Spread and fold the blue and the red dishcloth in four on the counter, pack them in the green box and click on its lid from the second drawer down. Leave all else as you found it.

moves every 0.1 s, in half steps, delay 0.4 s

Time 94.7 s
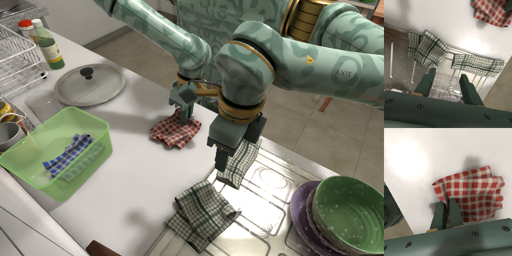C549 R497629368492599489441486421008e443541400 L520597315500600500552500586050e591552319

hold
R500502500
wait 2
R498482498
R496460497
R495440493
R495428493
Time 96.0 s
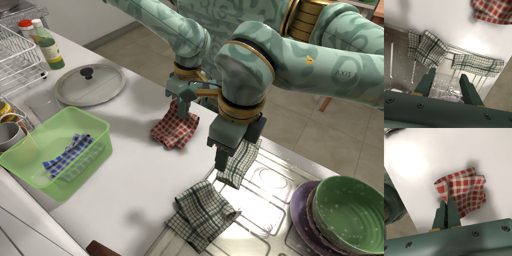C549 R496618366492599489441486421003e441535403 L520597315500600500552500586050e591552319

R441436500498494502500
R428446503498494502500
R418456503496494502500
R412460505496494502500
R412462505496492502500
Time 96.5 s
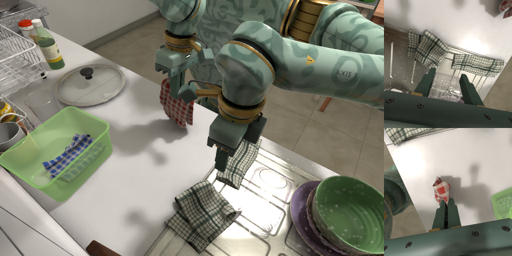C549 R490598364492599488442486420003e438524411 L520597315499600500552500586050e591552319

R412462505497492504500e468486561
R414462503497494504500e473488556
R418462503498494502500e476492551
R424466504498494502500
R440474504498496502500
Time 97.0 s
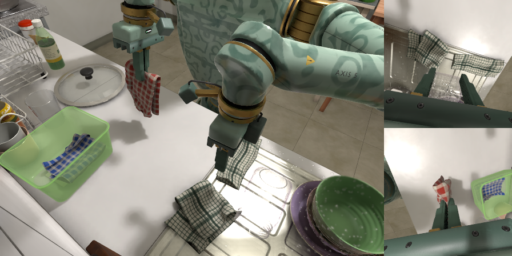C549 R469586365492598485447483417003e426520427 L520597315500600500552500586050e591552319

R458480503498498502500
R480490503498498502500
R494496501
hold
hold
